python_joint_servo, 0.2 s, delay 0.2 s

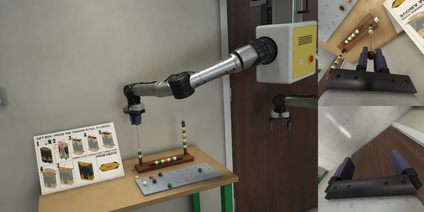R joints -41 4 -5 131 0 -89 58, 140 -220 850, 0 0 -100, 78 62 0, 94. L joints 56 58 -58 62 74 -84 -74, 557 566 1035, 0 0 -100, 96 27 0, 19. Torso joints 502. Base. Camera -705 1537 1503, 72 -65 -24, -69 -72 -9
right.servo_j([-0.720, 0.068, -0.088, 2.279, -0.004, -1.554, 1.010])
right.gripper.move(0.094)
left.servo_j([0.983, 1.009, -1.017, 1.083, 1.287, -1.464, -1.292])
left.gripper.move(0.019)
torso.move(0.502)
base.move(0.000, 0.000, 0.000)

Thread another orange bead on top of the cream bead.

left.servo_j([0.952, 0.983, -1.019, 1.040, 1.279, -1.418, -1.310])
left.gripper.move(0.015)
